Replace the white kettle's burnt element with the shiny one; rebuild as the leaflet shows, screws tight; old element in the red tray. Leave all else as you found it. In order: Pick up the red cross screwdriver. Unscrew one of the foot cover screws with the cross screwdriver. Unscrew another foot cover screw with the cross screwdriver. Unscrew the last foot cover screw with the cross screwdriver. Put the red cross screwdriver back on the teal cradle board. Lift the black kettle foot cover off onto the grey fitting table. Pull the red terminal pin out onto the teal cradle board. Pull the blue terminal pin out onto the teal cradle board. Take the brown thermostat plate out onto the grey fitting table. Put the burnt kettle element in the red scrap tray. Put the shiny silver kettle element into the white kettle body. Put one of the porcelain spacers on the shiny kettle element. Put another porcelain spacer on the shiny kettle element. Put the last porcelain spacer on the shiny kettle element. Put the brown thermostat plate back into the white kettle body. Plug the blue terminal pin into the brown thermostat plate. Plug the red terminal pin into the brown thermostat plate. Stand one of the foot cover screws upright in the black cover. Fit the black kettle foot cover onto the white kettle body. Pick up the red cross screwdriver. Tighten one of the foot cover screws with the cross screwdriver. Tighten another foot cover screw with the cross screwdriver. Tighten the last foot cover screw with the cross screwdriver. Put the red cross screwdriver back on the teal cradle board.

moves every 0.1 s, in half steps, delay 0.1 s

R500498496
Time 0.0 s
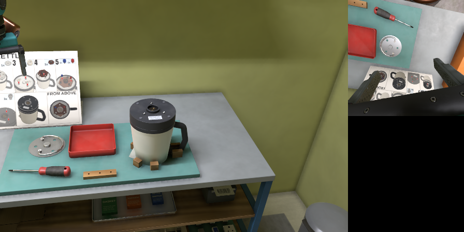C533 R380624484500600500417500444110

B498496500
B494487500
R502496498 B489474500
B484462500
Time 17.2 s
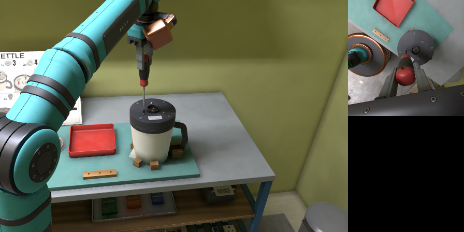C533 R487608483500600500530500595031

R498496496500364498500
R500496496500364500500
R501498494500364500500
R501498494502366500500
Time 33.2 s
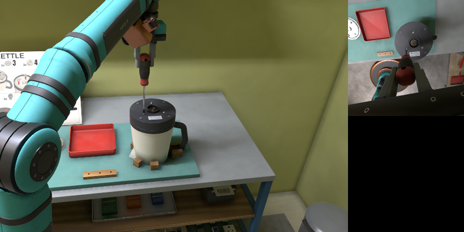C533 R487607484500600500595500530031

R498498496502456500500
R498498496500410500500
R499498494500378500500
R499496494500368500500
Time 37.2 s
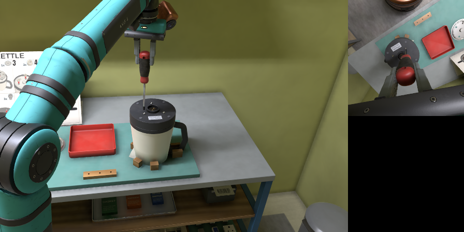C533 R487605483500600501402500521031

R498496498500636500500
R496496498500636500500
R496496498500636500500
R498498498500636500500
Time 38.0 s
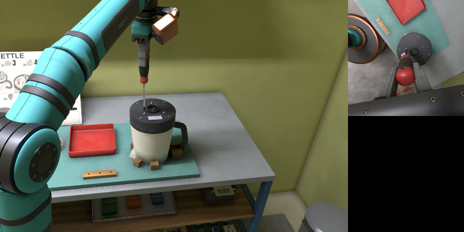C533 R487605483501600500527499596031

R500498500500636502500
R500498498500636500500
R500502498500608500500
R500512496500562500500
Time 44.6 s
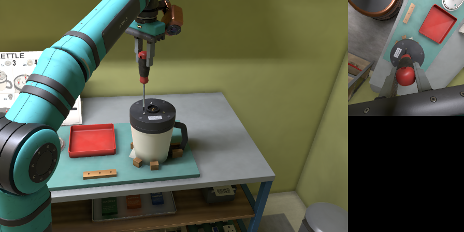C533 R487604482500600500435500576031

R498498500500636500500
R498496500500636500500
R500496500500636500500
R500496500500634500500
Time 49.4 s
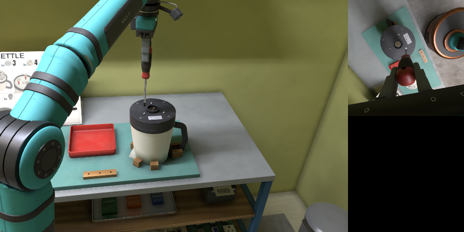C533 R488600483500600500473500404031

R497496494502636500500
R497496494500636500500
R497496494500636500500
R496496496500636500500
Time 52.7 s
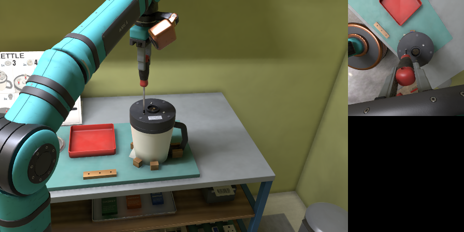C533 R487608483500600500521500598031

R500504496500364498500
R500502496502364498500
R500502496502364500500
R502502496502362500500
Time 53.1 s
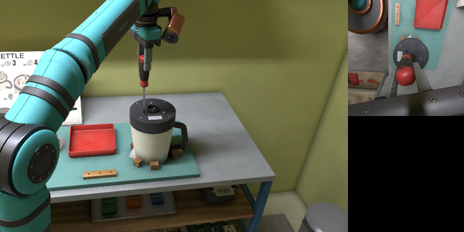C533 R487608483500600500444500583031

R502502496502362500500
R502502496502364500500
R502502498502364500500
R502502498500364500500
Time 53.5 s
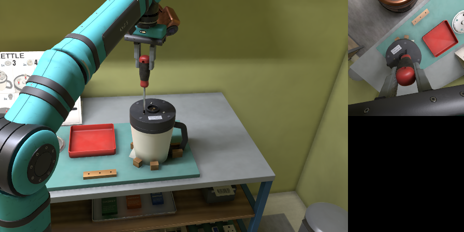C533 R488608482500600500401500515031

R502502498500364500500
R500502498500364500500
R500502498500364500500
R500502500500362500500
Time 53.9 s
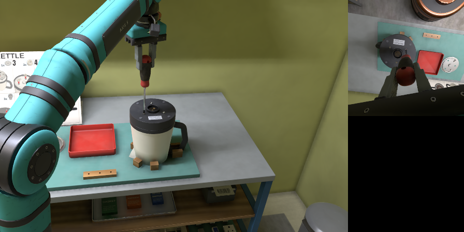C533 R488608483501600500428501431031

R500502500500362502500
R500502500500364502500
R500502500500364502500
R500500500500372502500
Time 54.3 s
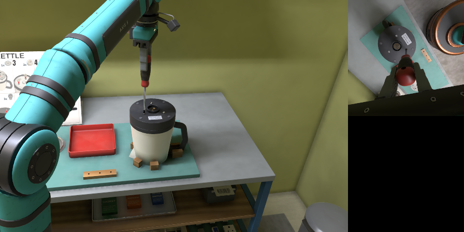C533 R488608483501600500491500400031

R500492500500408502500
R498484498500460500500
R498482496500530500500
R499486494502584500500
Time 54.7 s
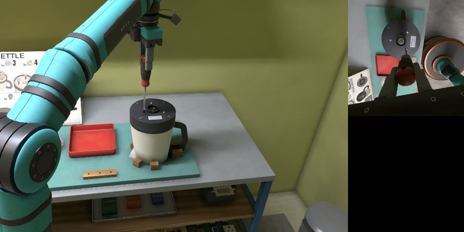C533 R488607483500600500547500412031

R501494494500618500500
R501498494502632500500
R499498494502634500500
R499496494502634500500
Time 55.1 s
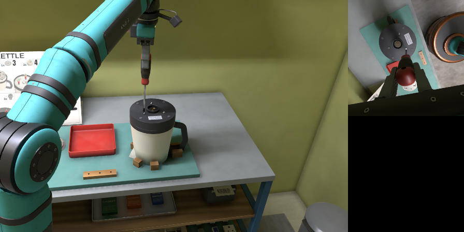C533 R488606483500600500480500402031

R498496496502634500500
R498496496500636500500
R496496496500636500500
R496496496500636500500
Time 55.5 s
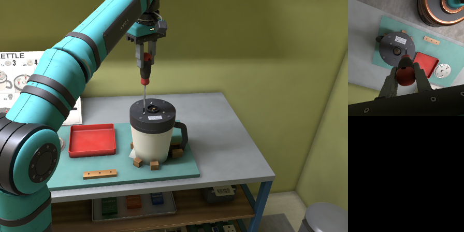C533 R488606483500600500415500447031

R496498496500636500500
R496498496500636500500
R496498498500636500500
R498496498500634498500
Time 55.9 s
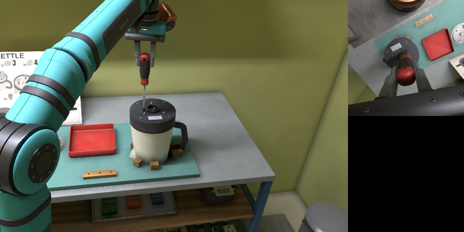C533 R488606482500600500401500516031

R498496498500634498500
R498496498500636500500
R498496500500636500500
R498496500500636500500
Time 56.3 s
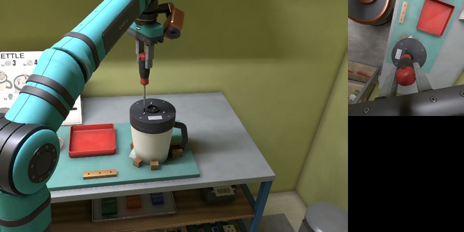C533 R487606483500600500443500582031

R498498500500636500500
R498498498500636500500
R500498498500636500500
R500496498500636500500
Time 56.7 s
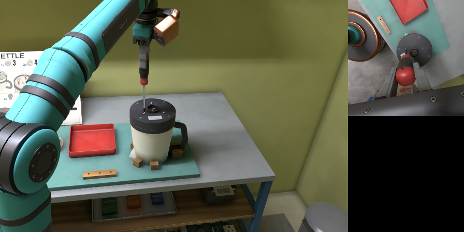C533 R487606483501600500522500598031

R502496500500636500500
R502496498502632500500
R502504498502598500500
R500512496
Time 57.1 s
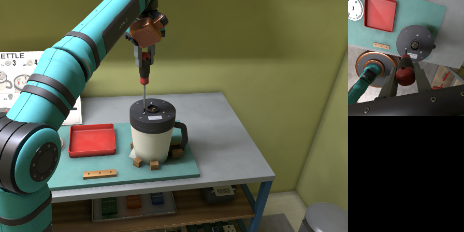C533 R487606483501600500586499551031

R498514496500484502500
R498508496500424502500
R498502496500384500500
R496502496500368500500
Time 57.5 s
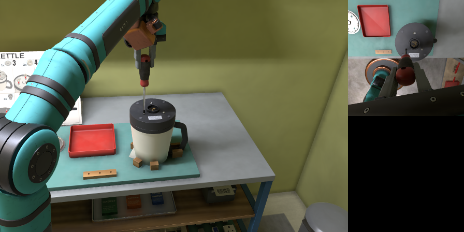C533 R487608483500600500588500547031

R496502496500364498500
R498502496500364500500
R498502496500364500500
R500502496500362500500
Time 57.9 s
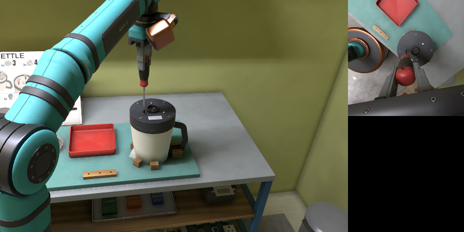C533 R487608483500600500519500598031

R499502494500362500500
R501502494500362500500
R501502494500362500500
R500502496500362500500
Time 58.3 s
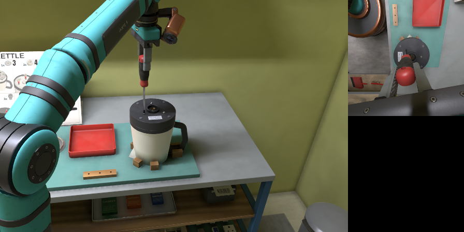C533 R487608483500600500442500581031

R502502496500362500500
R502502496500362500500
R502502496500362500500
R502502498502362500500
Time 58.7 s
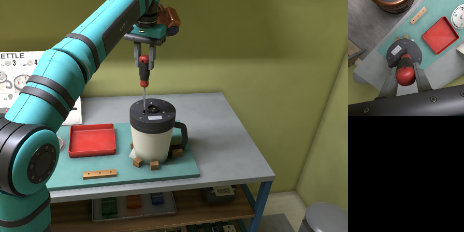C533 R488608483500600500403500523031

R502502498500362500500
R502502498500362500500
R500502498500362500500
R500502498500364500500
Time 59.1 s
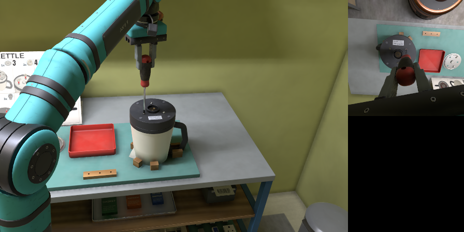C533 R488608483500600500417500445031

R500502500500364500500
R500502500500362502500
R500502500500362502500
R500502500500362500500
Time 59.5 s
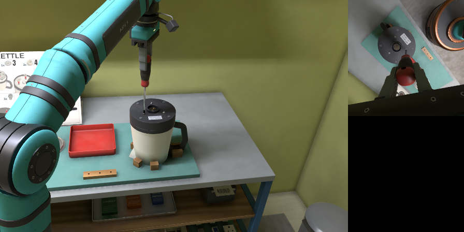C533 R488608483501600500483500402031

R498502500500390500500
R498502498500434500500
hold
R500502498
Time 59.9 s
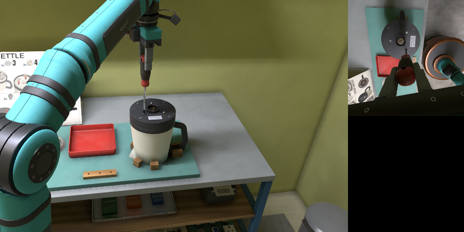C533 R488608483501600500547500412031

hold
hold
R498492498
R498484496500506500500
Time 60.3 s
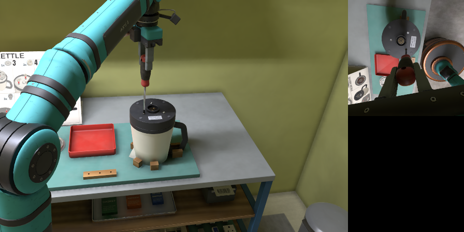C533 R488608483500600500550500413031

R498482496500544500500
R501488494502588500500
R501494494502620500500
R501496494502632500500
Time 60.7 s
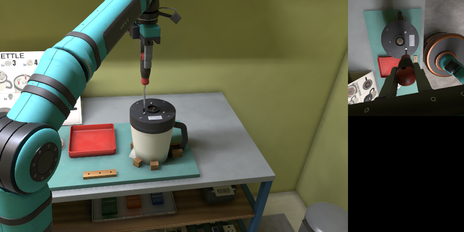C533 R488606483500600500529500404031

R499496494502634500500
R498496496502636500500
R498498496502636500500
R498498496500636500500
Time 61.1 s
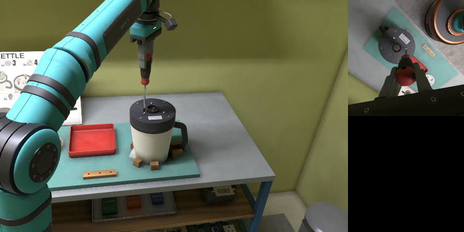C533 R488606483500600500443500418031

R496498496500634500500
R496496496500634500500
R496496496502636500500
R496496496502636500500
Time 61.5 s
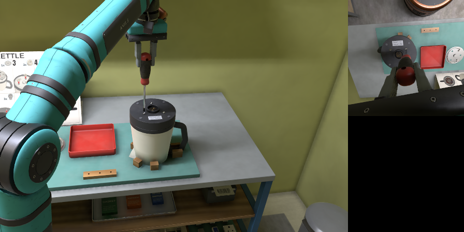C533 R488606483500600500401500485031

R496496496500636500500
R498496498500636500500
R498498498500636500500
R498498498500636500500
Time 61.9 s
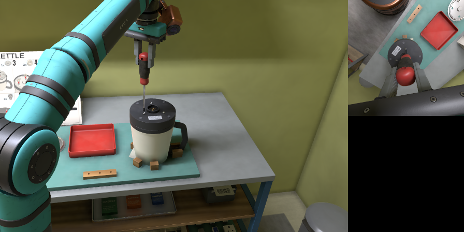C533 R487606483500600501421500562031

R498496498500636500500
R498496500500634500500
R498496500500634500500
R498498500500636500500
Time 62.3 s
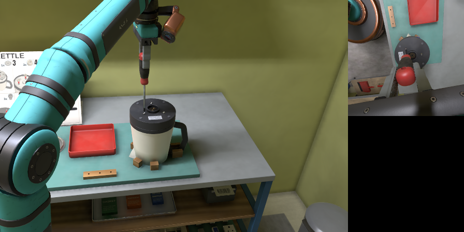C533 R487606483501600501491499600031

R500498500500636502500
R500496498500636502500
R502496498500636502500
R500496498500632500500
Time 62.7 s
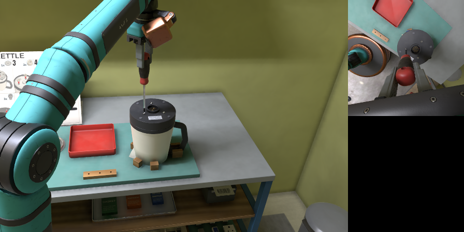C533 R487606483500600500566500575031

R500504498500598500500
R500514498
R500514496500484502500
R498508496500426500500
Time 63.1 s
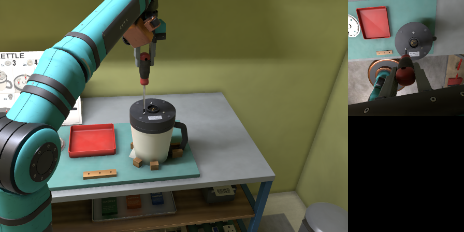C533 R487607483500600500595500532031

R498504496500386500500
R496502496500368500500
R498502496500364500500
R498502496500362500500
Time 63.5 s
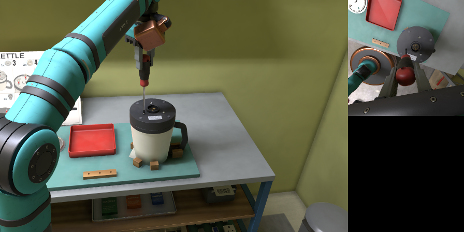C533 R487608483500600500565500576031

R499502494500362500500
R499502494500362500500
R501502494500362500500
R500502496500362500500
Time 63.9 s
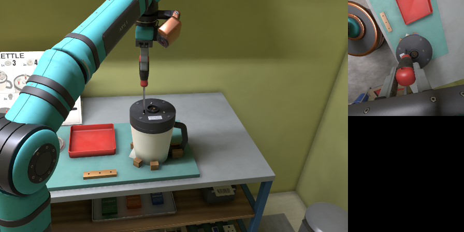C533 R487608483500600500478500598031

R500502496500362500500
R500502496500364500500
R500502496500364500500
R502502496502362500500
